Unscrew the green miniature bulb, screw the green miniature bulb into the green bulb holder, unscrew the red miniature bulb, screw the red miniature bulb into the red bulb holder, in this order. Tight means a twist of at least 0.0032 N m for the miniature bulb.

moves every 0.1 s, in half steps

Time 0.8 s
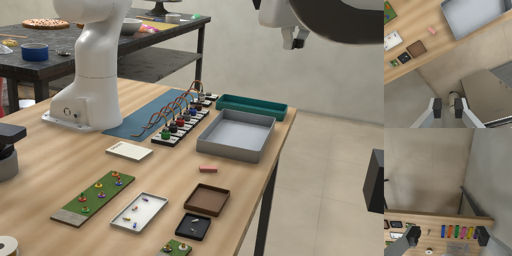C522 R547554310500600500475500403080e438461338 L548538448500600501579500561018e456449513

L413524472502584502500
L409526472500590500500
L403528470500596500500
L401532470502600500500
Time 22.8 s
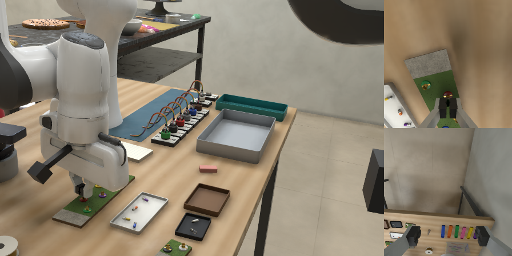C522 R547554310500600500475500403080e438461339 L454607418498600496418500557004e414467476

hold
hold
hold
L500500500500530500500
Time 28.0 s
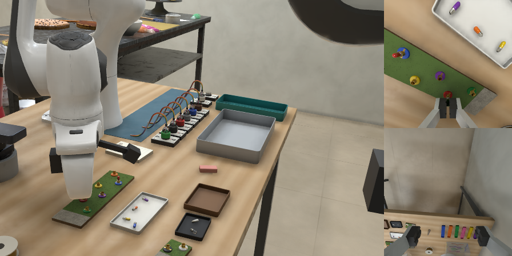C522 R547554310500600500475500403080e438461338 L454607418504600501532500405004e439462477

L500500500500390500500
L500500500500388500500
L500500500502388500500e468504495
L498500500502388500500
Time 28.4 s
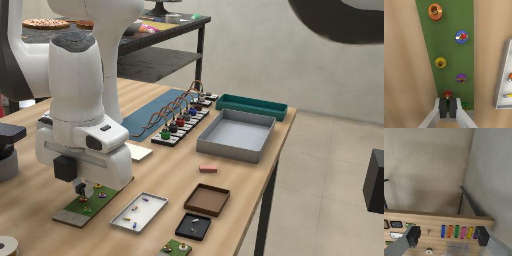C522 R547554310500600500475500403080e438461339 L454606418501600504593501464004e433462476

L498500500500388498500
L500502500500390498500
L500500500500390500500
L500500500500388500500e476506498
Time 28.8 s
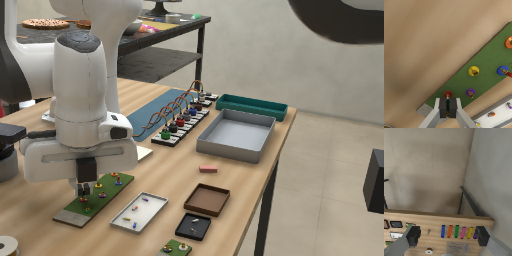C522 R547554310500600500475500403080e438461338 L454606418498600504587500549004e428463476

L500502500500388500500e472506497
L498500500500390500500e476506498
L500500500500390500500e478506500
L500500500500388500500e476506500
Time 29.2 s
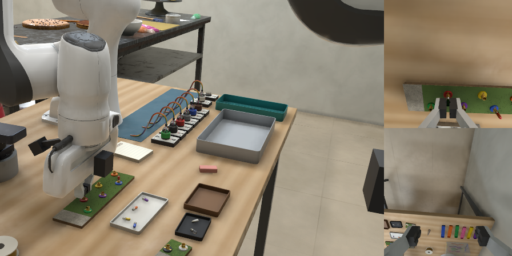C522 R547554310500600500475500403080e438461338 L454606418496600501518500598004e422464475

L500500500500388500500e476508500
L500502500500388500500e476508500
L500500500500388500500e474508499
L500500500500390500500e472510501
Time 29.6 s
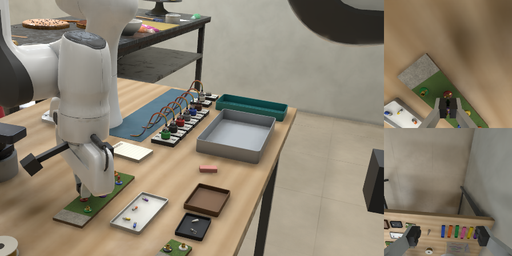C522 R547554310500600500475500403080e438461338 L454606418497600497435500576004e417466476

L500502500500420500500e478508500
L500500500500466500500e490504500
hold
hold
L500496500
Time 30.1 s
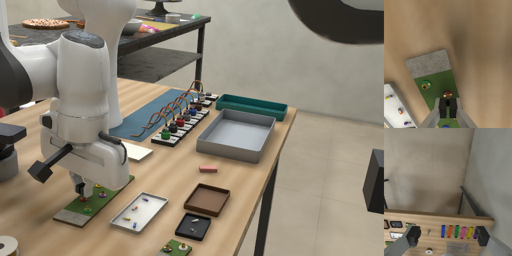C522 R547554310500600500475500403080e438461339 L454606418498600496418500557004e414467476

L500490500
hold
hold
L500500500
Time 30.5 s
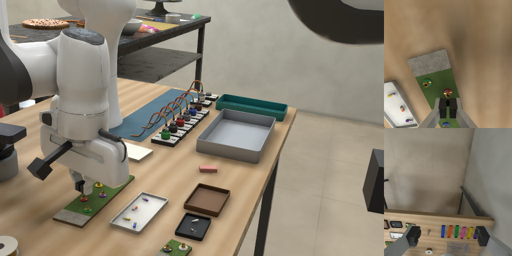C522 R547554310500600500475500403080e438461339 L454605418498600496418500557004e414466477

hold
L500498498
L504494492
L508490482500498500500
L513492472500496500500
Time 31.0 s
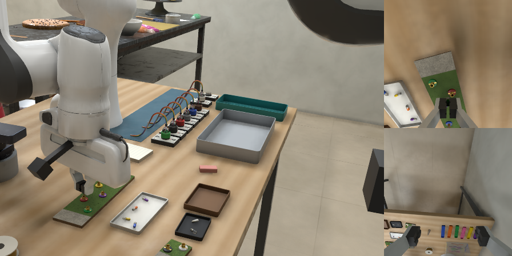C522 R547554310500600500475500403080e438461339 L455604415498600496418500557004e414466477

L517498466500496500500
L515504468500496500500
L510510476498496500500
L504508488498498500500
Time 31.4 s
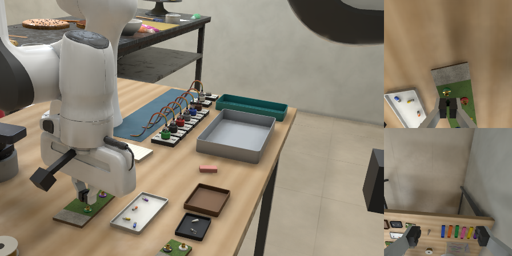C522 R547554310500600500475500403080e438461339 L458605409498600496416500554004e414469473

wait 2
L500500500
hold
L500502500
hold
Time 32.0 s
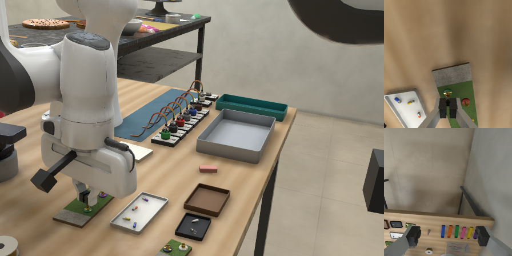C522 R547554310500600500475500403080e438461339 L458605409498600496416500554004e414470473

L500504500
L500506500
L500506500
L500504500
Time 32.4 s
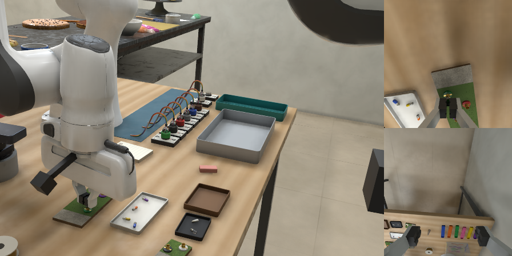C522 R547554310500600500475500403080e438461339 L458606409498600496416500554004e414470472

hold
L500502500500508500500
L500502500500548500500
L500502502500592500500e524494496
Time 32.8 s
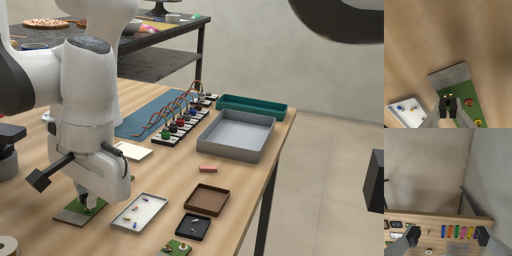C522 R547554310500600500475500403080e438461339 L458606409497600497433500574004e415470472

L500502502500612500500e526492497
L500502502500614500500e528494499
L500502502502612500500e528494499
L500502500502612500500e526494499
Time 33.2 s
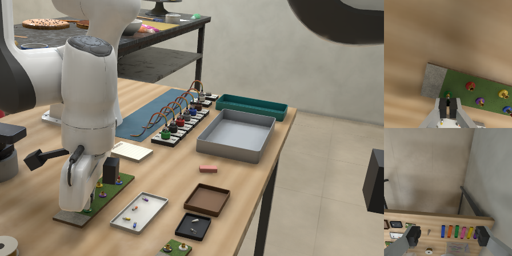C522 R547554310500600500475500403080e438461339 L458607409495600501515500599004e421468471

L500502500500612500500e524494498
L500502500498612500500e524494500
L500502500500612500500e524496500
L500502500500612500500e522496500
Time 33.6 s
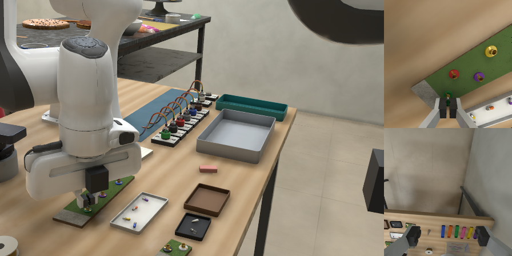C522 R547554310500600500475500403080e438461339 L458607409498600504586500551004e427467472

L500502500500612500500e522496500
L500502500500612500500e524496500
L500502500500612500500e524496500
L500502500500612500500e526496503
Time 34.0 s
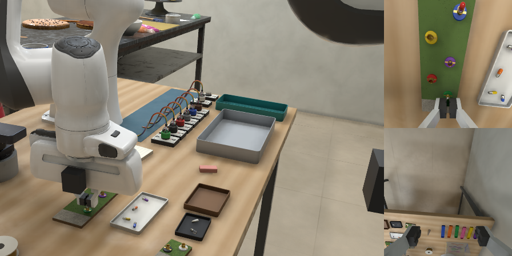C522 R547554310500600500475500403080e438461339 L458607409502600505597500476004e432466472

L500502500500612500500e526496503
L500502500500612502500e528496503
L500502500500612502500
L500502500500612500500
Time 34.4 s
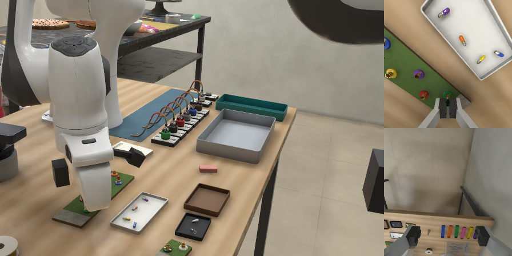C522 R547554310500600500475500403080e438461339 L458607409505600502533500406004e438465473

L500502500500612500500
L500502500500612500500
L500502500500612502500e534500505
L500502500500612502500
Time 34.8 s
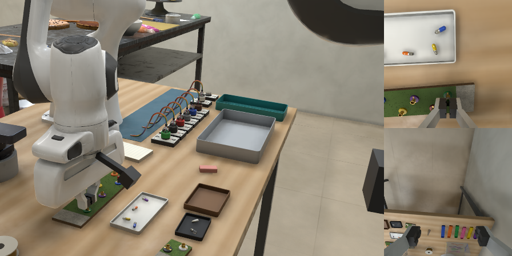C522 R547554310500600500475500403080e438461339 L458607409504600497448500415004e446464474

L500502500500612500500
L500502500500612500500
L500502500502612500500
L500502500502604500500
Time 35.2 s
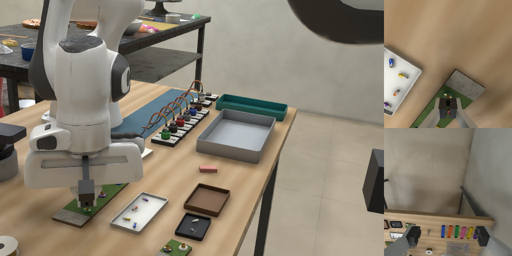C522 R547554310500600500475500403080e438461339 L458607409502600495401501485004e455464476

L500502500500564502500e526504505
hold
hold
hold
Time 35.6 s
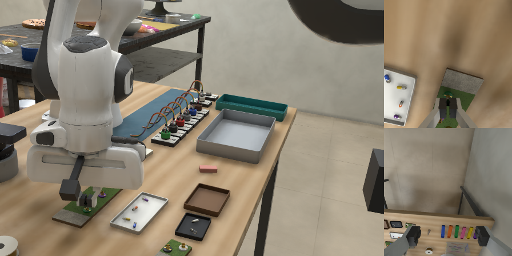C522 R547554310500600500475500403080e438461339 L458607409500600495400500503004e458465476

L502502500500500500510
hold
hold
hold
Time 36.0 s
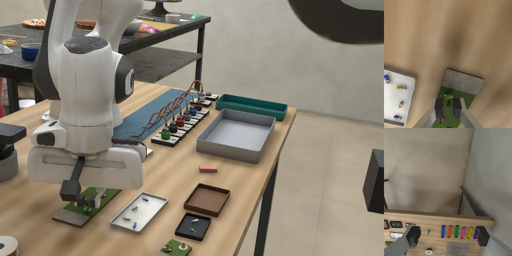C522 R547554310500600500475500403080e438461339 L458607409499600495400500504014e459465476

L500498500500472500500
L500498500500426500500
L498500500500396500500
L498500500500386500500
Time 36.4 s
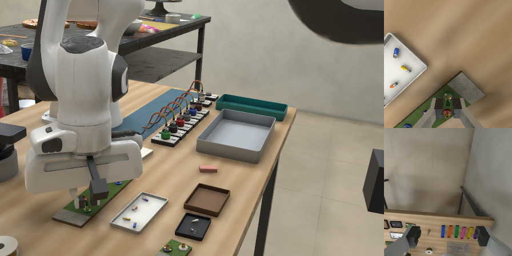C522 R547554310500600500475500403080e438461338 L458607409502600496415499447014e454465475

L500500500502386498500e450498491
L500500500502386498500e450498491
L498500500500388500500e456500493
L500500502500388498500
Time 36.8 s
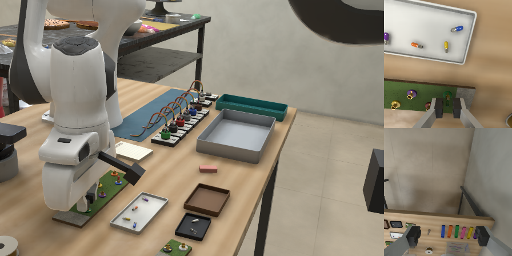C522 R547554310500600500475500403080e438461338 L458607409504600499488500401014e444464473

L500500500500388498500
L498498498500388498500
L500500500500388500500
L500500500500388500500e466504495
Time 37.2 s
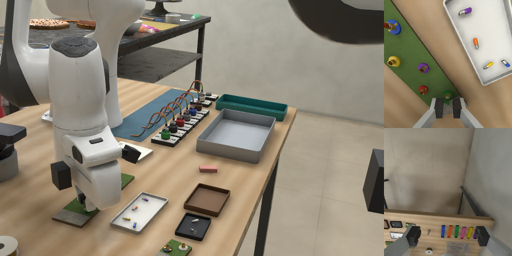C522 R547554310500600500475500403080e438461338 L458607409503600502561500421014e437465473

L500500502502388500500
L498498500500388498500
L500500500500388498500
L498502500500390500500
